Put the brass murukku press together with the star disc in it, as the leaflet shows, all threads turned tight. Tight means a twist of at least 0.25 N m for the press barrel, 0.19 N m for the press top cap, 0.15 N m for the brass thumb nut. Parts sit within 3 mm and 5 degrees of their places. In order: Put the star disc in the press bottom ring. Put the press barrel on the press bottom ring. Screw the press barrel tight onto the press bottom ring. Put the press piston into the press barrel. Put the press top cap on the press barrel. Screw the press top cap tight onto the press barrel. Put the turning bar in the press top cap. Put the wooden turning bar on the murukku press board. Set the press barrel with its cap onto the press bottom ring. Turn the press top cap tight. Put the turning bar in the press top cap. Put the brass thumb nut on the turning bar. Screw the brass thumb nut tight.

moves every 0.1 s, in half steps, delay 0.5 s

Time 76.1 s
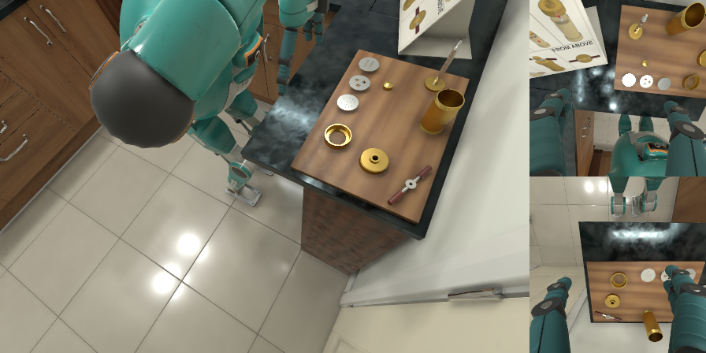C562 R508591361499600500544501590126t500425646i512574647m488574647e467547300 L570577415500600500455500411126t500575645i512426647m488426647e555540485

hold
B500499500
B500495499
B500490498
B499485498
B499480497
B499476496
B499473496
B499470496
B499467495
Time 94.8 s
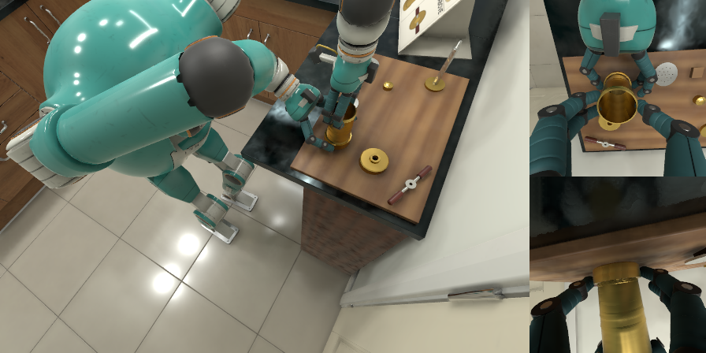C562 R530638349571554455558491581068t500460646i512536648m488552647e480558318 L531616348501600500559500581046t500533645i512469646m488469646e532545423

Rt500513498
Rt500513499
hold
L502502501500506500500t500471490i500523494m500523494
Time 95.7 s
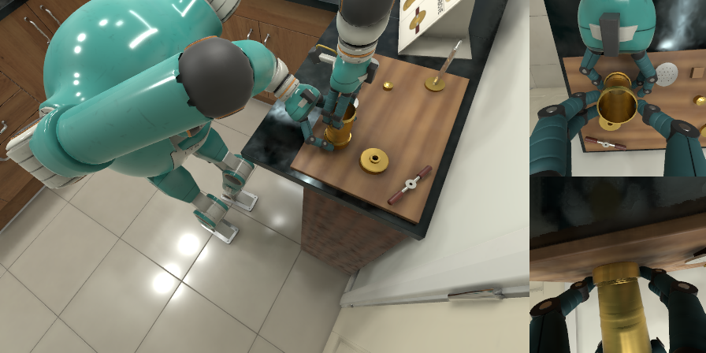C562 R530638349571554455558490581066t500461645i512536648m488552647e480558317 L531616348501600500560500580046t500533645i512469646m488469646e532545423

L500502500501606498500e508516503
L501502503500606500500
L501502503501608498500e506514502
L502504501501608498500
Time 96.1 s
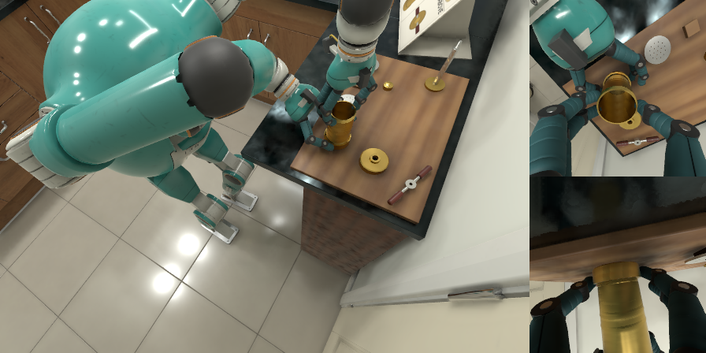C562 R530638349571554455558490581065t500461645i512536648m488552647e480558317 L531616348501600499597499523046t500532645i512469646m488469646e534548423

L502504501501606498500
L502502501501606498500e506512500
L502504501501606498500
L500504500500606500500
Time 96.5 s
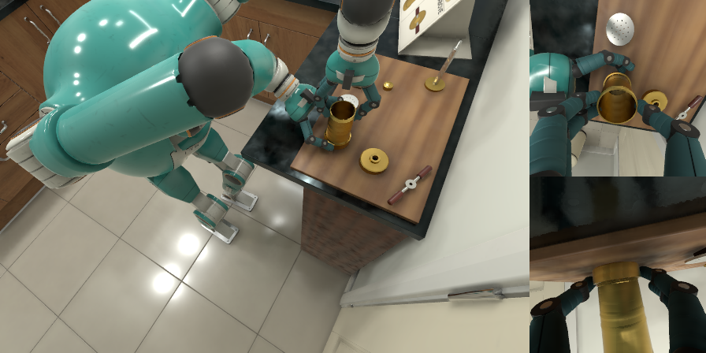C562 R530638349571554455558490581065t500461645i512536648m488552647e480558317 L531616348500600499585499447046t500532645i512469646m488469646e535552424

L502502501502606501500e506514496
L502504501501606498500
L502502501501606498500
L501502503500606500500e504512499
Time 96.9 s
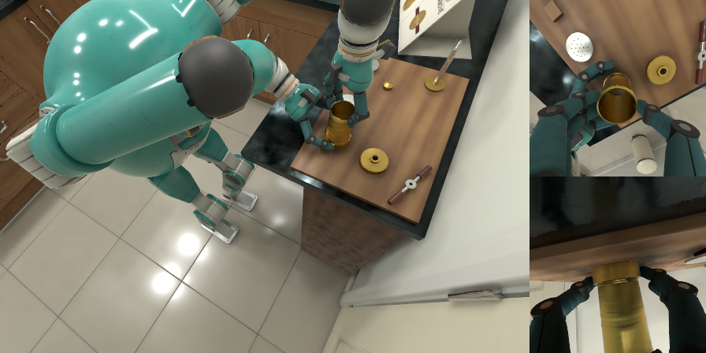C562 R530637349571554455558491581065t500462645i512536648m488552647e480558317 L531616348500600499521499402046t500532645i512469646m488469646e537555424

L502504501500608500500
L502504501501608498500
L502502501503606499500e506514496
L502502501503606499500
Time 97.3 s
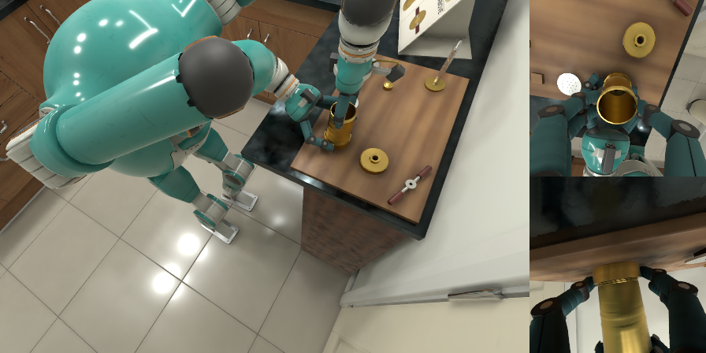C562 R530638349571554455558491581065t500462645i512536648m488552647e480558317 L531616348499600500445499416046t500532645i512469646m488469646e538558424

L502502501500606500500e503510497
L500504500500606500500
L500502500501606498500
L502502501501606498500e503508497
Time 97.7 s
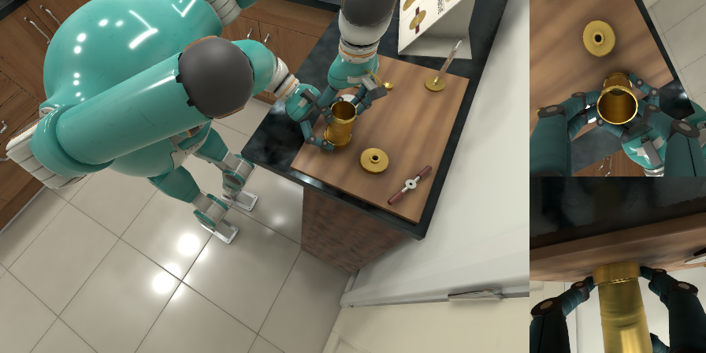C562 R530638349571554455558491581065t500462645i512536648m488552647e480558317 L531616348499600500402499481046t500532645i512469646m488469646e539561423

L502502501502608501500
L500502500503606499500
L500504500501600498500
L500502500500562500500
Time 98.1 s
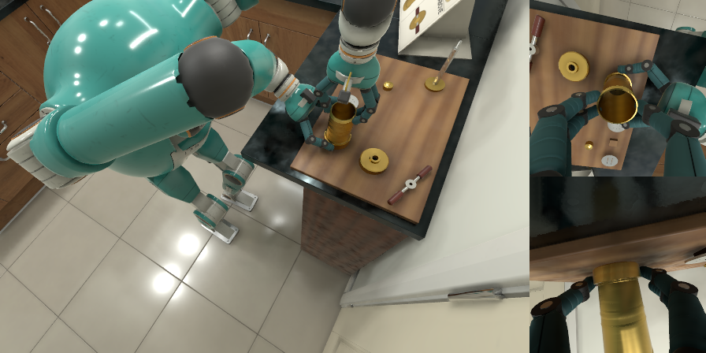C562 R530638349571554455558491581065t500462645i512536648m488552647e480558317 L531616348500600501417499556046t500532645i512469646m488469646e540564423

L502502501500522500500e499496504
L502502501500504500500
hold
hold
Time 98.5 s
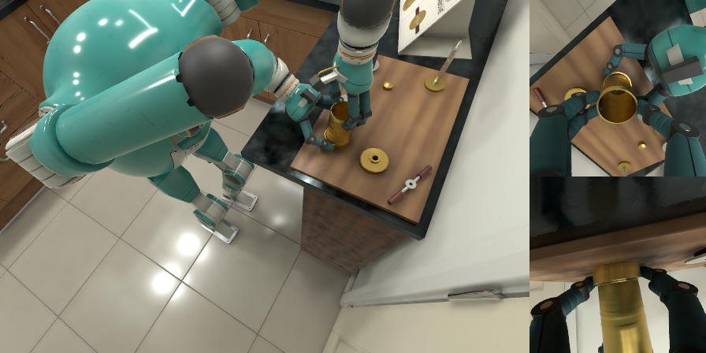C562 R530638349571554455558490581065t500462645i512536648m488552647e480558317 L531616348501600501481499598046t500532645i512469646m488469646e541566422

L500502500502496501500t500477493i500519495m500519495
L500500500500492500500t500492498i500507499m500507499
L500500500500490500500t500501500i500499500m500499500
L502500501500484500500t500502500i500498500m500498500
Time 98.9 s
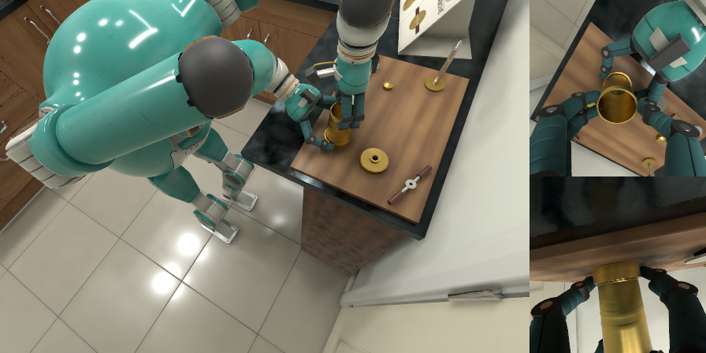C562 R530638349571554455558490581065t500462645i512536648m488552647e480558317 L531616348500600500491500600046t500532645i512469646m488469646e541566422

L500502500500450500500t500503500i500497500m500497500
L500500500500412500500t500504500i500496500m500496500
L500500500499394502500t500506500i500493500m500493500e495484502
L500500500497390501500
L500500500498390499500i500496500m500496500
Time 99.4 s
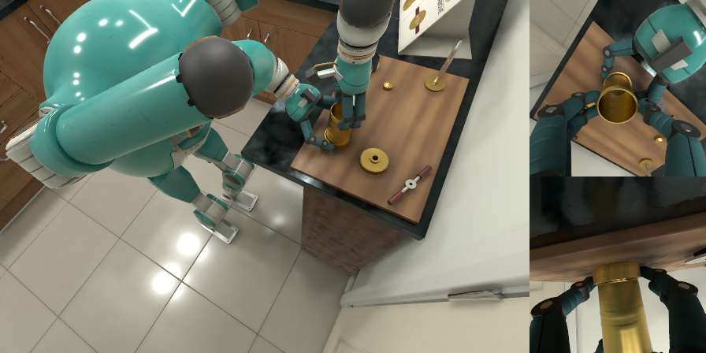C562 R530638349571554455558490581065t500462645i512536648m488552647e480558317 L531616348500600501485499599049t500534645i512468646m488468647e541565422

L500500500500390500500
L500500500500390500500e495486502
L500500500498390499500
L498498499498390499500e493482502
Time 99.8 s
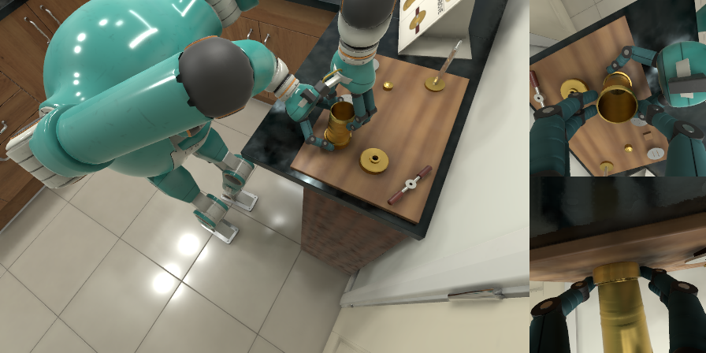C562 R530638349571554455558490581065t500462645i512536648m488552647e480558317 L531617348500600501437499577057t500538645i512464646m488464647e540564422

L498500499497390501500
L500500500498390499500
L500500500500390500500e494484500
L500500500500390500500
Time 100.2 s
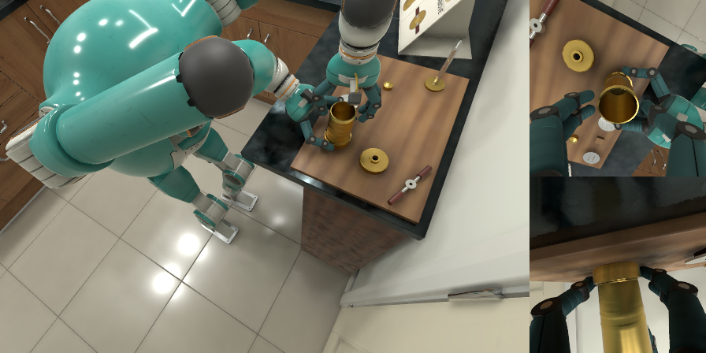C562 R530638349571554455558490581065t500462645i512536648m488552647e480558317 L531617348500600500400500496064t500541645i512460646m488460646e539561423

L501500498500390500500
L500500500499392502500e494486500
L500500500497390501500
L502500501498390499500
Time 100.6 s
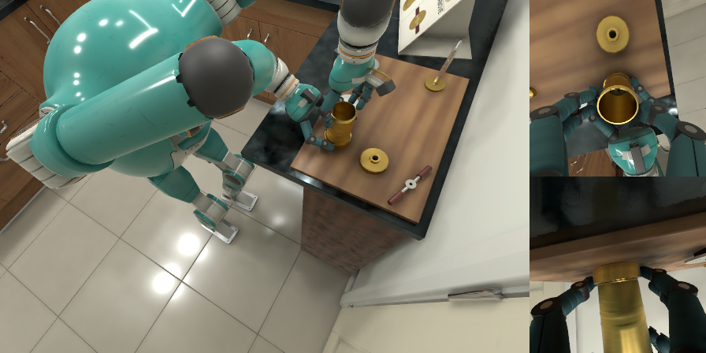C562 R530638349571554455558490581065t500462645i512536648m488552647e480558317 L531617348500600500435500424064t500541645i512460646m488460646e538558423

L502500501500390500500e492482497
L500500500500390500500
L500498500500390500500
L500500500499390502500e492486497
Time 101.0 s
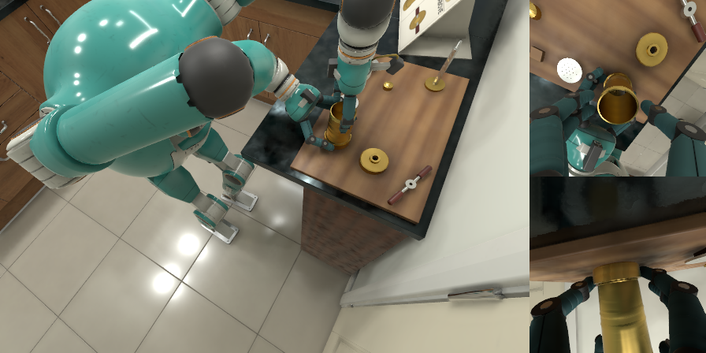C562 R530638349571554455558490581065t500462645i512536648m488552647e480558317 L531617348500600500511500401064t500541645i512460646m488460646e537555424

L500500500499390502500
L500500500500392500500
L500500500500398500500e492482499
L500500500500434500500
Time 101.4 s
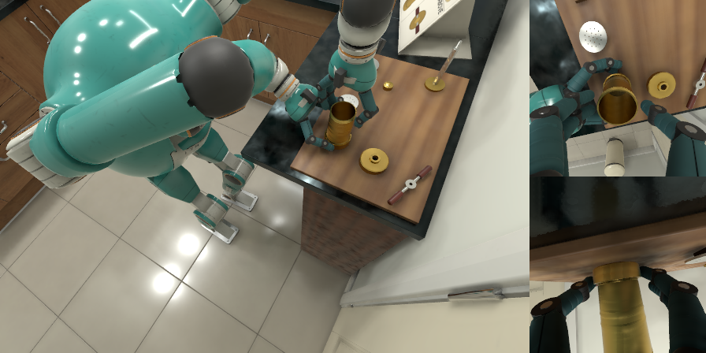C562 R530638349571554455558490581065t500462645i512536648m488552647e480558317 L531617348501600500581499441064t500541645i512460646m488460646e535551423

hold
hold
hold
L500500500500504500500t500492500i500508500m500508500
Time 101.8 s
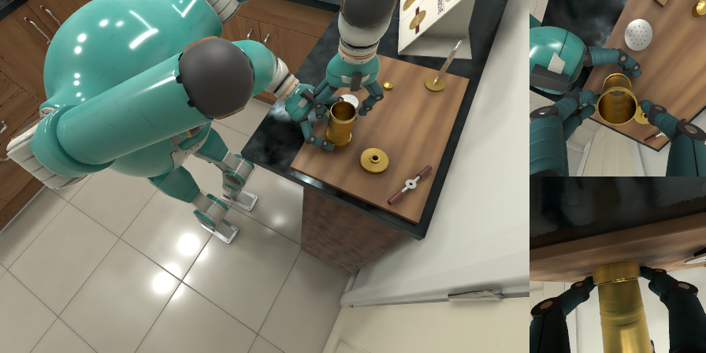C562 R530638349571554455558490581065t500462645i512536648m488552647e480558317 L531616348500600500598500518064t500541645i512460646m488460646e534548423

L501500498500506500500t500488500i500512500m500512500
L501500498500508500500t500488500i500512500m500512500
L500500500500514500500t500489500i500512500m500511500
L500502500500548500500t500490498i500506499m500507498
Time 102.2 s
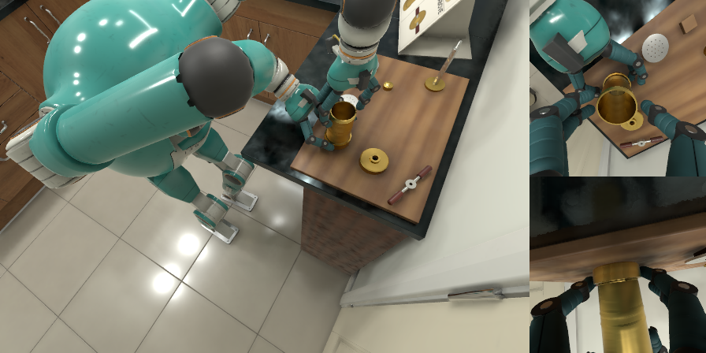C562 R530638349571554455558490581065t500462645i512536648m488552647e480558317 L531617348500600501593500536064t500541645i512460646m488460646e533547423

L500504500500584500500t500479493i500515496m500515495
L502504501500598500500t500469488i500522493m500523493e508516503
L500504500500604500500
L500504500501602498500t500470489i500524493m500525493
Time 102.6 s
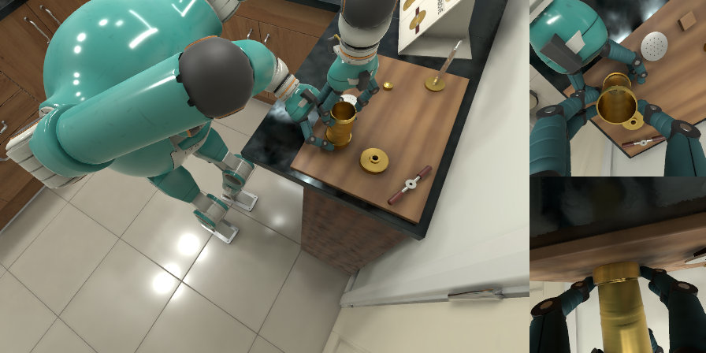C562 R530638349571554455558490581065t500462645i512536648m488552647e480558317 L531616348500600501595500531049t500534646i512468647m488468647e534548422

L500504500501602498500e506512500
L500504500500604500500
L500504500500604500500
L500504500501604498500e504512499
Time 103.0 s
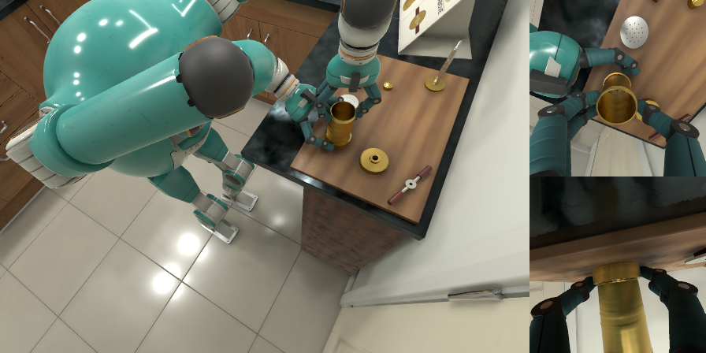C562 R530638349571554455558490581065t500462645i512536648m488552647e480558317 L531617348500600500596500472046t500532645i512468646m488468646e535551423

L500504500501602498500
L502504501501602498500
L502504501500604500500
L501504503502602501500e504510499
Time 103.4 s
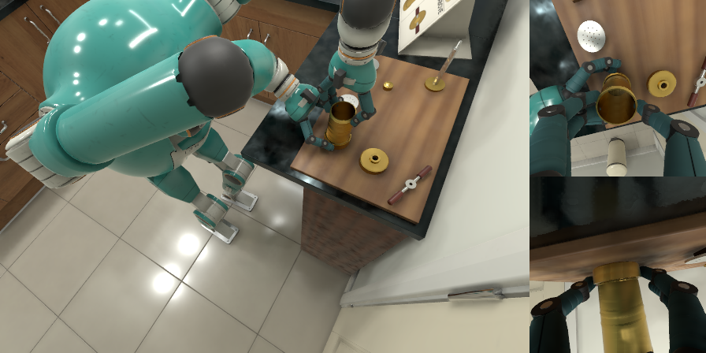C562 R530638349571554455558490581065t500462645i512536648m488552647e480558317 L531617348500600500549500413046t500531645i512468646m488468646e537554423

L502504501503604499500
L502504501501604498500
L502504501500604500500e506516502
L502504501500604500500
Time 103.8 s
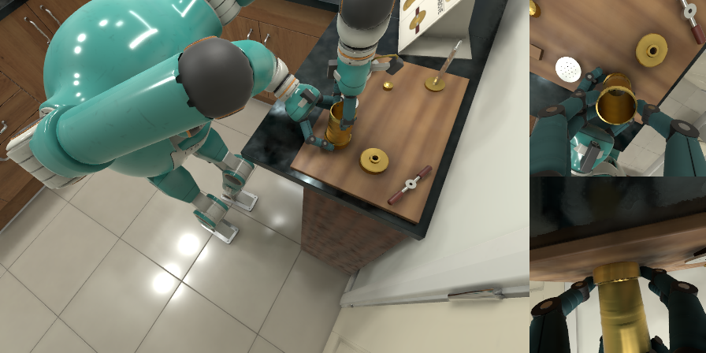C562 R530638349571554455558490581065t500462645i512536648m488552647e480558317 L531617348500600499475500403046t500531645i512468646m488468646e538557423

L502504501501602498500e503510497
L502504501501602498500
L502504501503602499500
L502504501503602499500e505514498
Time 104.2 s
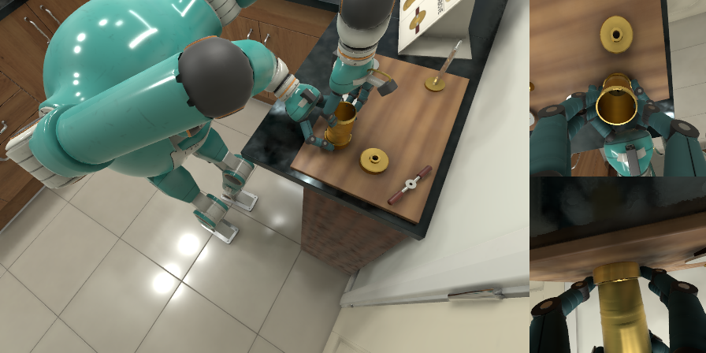C562 R530638349571554455558490581065t500462645i512536648m488552647e480558317 L531617348500600499414500449046t500532645i512469646m488468646e539560423

L503504499500604500500
L504504499500604500500e503510497
L503504499501604498500
L503504499501602498500
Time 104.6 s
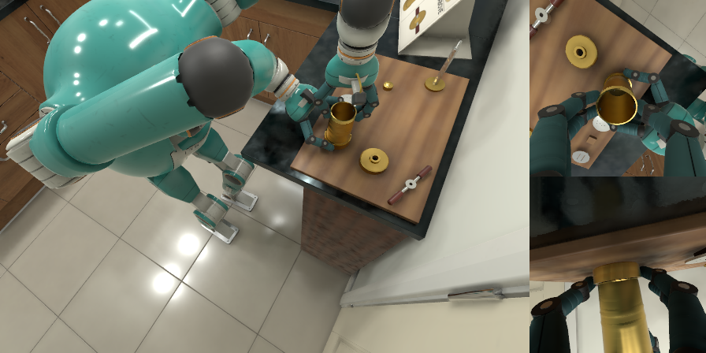C562 R530638349571554455558490581065t500462645i512536648m488552647e480558317 L531617348500600499403500523046t500532645i512469646m488468646e540563423

L503504499500596500500
L503504499500560500500e501502498
hold
hold
